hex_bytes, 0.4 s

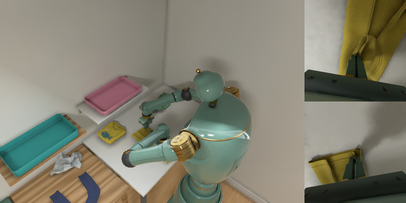R -30 1306 1160, -4 100 4, 72 0 70, 5. L 77 1298 942, 0 100 0, 71 0 70, 2. Base. Camera 2106, 1 67 74, 100 -1 0

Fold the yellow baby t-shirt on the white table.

8057D67F77F97FC7FCE188027D37F7800800800D7A800800800
